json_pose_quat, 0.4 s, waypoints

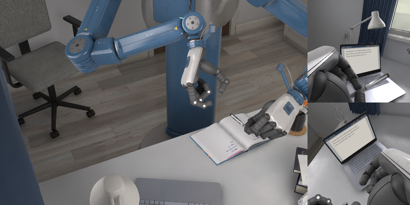R 525 284 343, 8 72 -69, 78 -48 -41, 25, tips 23 34 154, 24 99 157, 9 62 105, -14 58 94, -30 55 84. L 531 393 238, 18 -71 -68, -98 -6 -20, 0, tips 26 -55 155, 26 -76 156, 9 -64 89, -14 -61 79, -31 -60 72. Camera 1697 523 1247, -73 -30 -61, -36 93 -3
{"right": {"position": [0.525, 0.284, 0.343], "rotation": [0.339, -0.835, -0.382, -0.205], "gripper": 0.025, "thumb": [0.023, 0.034, 0.154], "index": [0.024, 0.099, 0.157], "middle": [0.009, 0.062, 0.105], "ring": [-0.014, 0.058, 0.094], "little": [-0.030, 0.055, 0.084]}, "left": {"position": [0.531, 0.393, 0.238], "rotation": [0.198, 0.639, -0.658, 0.345], "gripper": 0.000, "thumb": [0.026, -0.055, 0.155], "index": [0.026, -0.076, 0.156], "middle": [0.009, -0.064, 0.089], "ring": [-0.014, -0.061, 0.079], "little": [-0.031, -0.060, 0.072]}}

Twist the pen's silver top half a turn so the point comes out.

{"right": {"position": [0.522, 0.249, 0.376], "rotation": [0.338, -0.835, -0.383, -0.203], "index": [0.024, 0.099, 0.156]}, "left": {"position": [0.506, 0.372, 0.224], "rotation": [0.116, 0.579, -0.752, 0.292], "thumb": [0.029, -0.079, 0.142], "index": [0.033, -0.049, 0.134], "ring": [-0.014, -0.061, 0.080], "little": [-0.030, -0.060, 0.072]}}
